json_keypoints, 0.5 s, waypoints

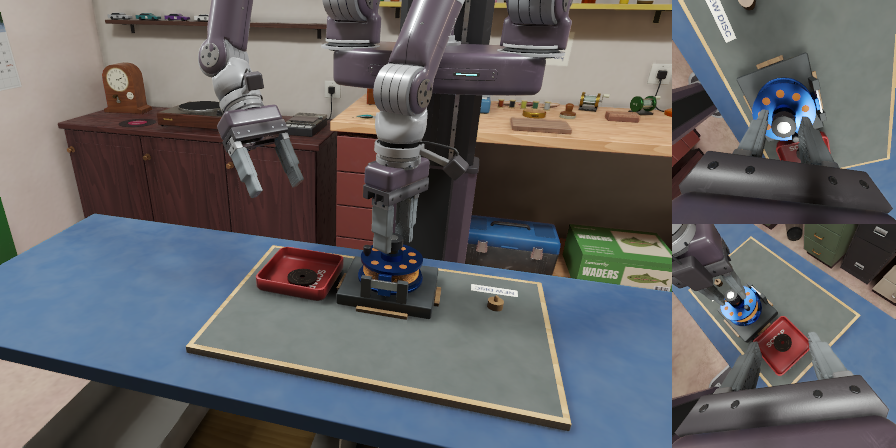R 501 -196 179, 36 52 -77, 81 -58 -1, 66. L 500 -3 109, 0 0 -100, 88 -48 0, 43. Base. Camera 1166 93 441, -87 -25 -42, -28 96 1
{"right": {"points": [456.9, -258.9, 271.5, 465.8, -171.1, 179.5, 535.7, -220.9, 178.7]}, "left": {"points": [500.4, -3.2, 228.9, 527.6, -18.2, 108.8, 472.4, 12.1, 109.0]}, "base": [0.0, 0.0, 0.000]}

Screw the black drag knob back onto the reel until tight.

{"right": {"points": [457.1, -258.8, 271.4, 466.0, -171.1, 179.4, 535.9, -220.9, 178.7]}, "left": {"points": [499.9, -3.2, 243.4, 534.3, -22.3, 123.2, 464.5, 16.7, 123.6]}}
